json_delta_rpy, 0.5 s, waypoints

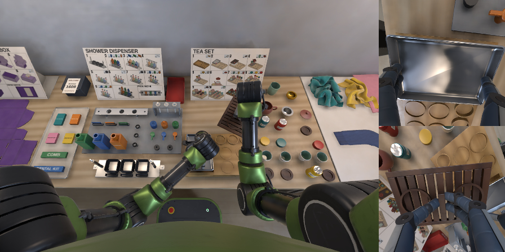R 522 -231 1017, 0 0 -100, -87 50 0, 6, tips 0 -11 144, 12 12 146, -12 12 146. L 390 -51 876, -3 4 -100, 100 1 -3, 126, tips 0 84 141, 12 -81 143, -12 -81 143. Base. Head 0 62. Camera 98 -1 1694, 47 0 -88, 0 -100 0

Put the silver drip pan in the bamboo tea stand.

{"right": {"position": {"x": -0.3, "y": 0.2, "z": 0.6}, "grip": 0.00, "thumb": {"thumb_x": 0.0, "thumb_y": 18.2, "thumb_z": -9.1}, "index": {"index_x": 0.0, "index_y": -17.7, "index_z": -8.7}, "middle": {"middle_x": 0.0, "middle_y": -17.7, "middle_z": -8.7}}, "left": {"position": {"x": -1.2, "y": -1.4, "z": -13.1}, "rotation": {"roll": 1.4, "pitch": 0.8, "yaw": 0.0}, "thumb": {"thumb_x": 0.0, "thumb_y": 19.8, "thumb_z": -14.8}, "index": {"index_x": 0.0, "index_y": -16.9, "index_z": -10.4}, "middle": {"middle_x": 0.0, "middle_y": -16.9, "middle_z": -10.4}}, "base": {"forward": 0.0, "left": -0.1, "turn_left": 0.0}, "head": {"pan": -0.1, "tilt": -0.1}}
